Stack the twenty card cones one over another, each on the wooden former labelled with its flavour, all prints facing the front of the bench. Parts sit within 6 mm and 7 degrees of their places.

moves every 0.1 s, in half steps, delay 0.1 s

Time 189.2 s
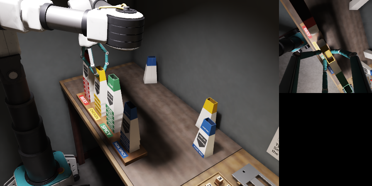C535 R457639485517598505589486456035t500477699i524514700m481508699e490557407

R497488501t500497500i502501500m497502500
R497464501t500491500i507504500m492506500
R497436501t500486500i511506499m487509500
R497408501t500487500m488509500
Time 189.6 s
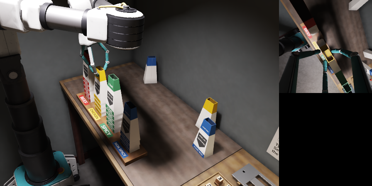C535 R457636485517598505589486456048t500470699i528517700m475513699e490557407

R498396503t500492500i505502500m492506501e496448488
R513414524499506502500e501454503
R532444547499516502500
R553478571497540505500
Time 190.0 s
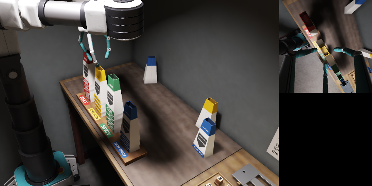C535 R458622486517598505588487455069t500460699i536520700m465520700e490549406

R565502586498562508500
R567518587498580511500
R563526585500590512500
R560530578502594513500
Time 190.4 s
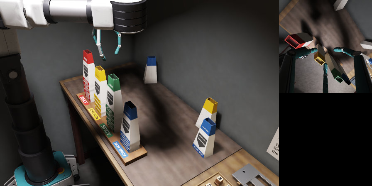C535 R468622498513599498570490429069t500460699i536520700m465520700e492549417

R560530575503596511500e506522548
R559532573504596512500
R559532573505596510500
R557532572508596510500
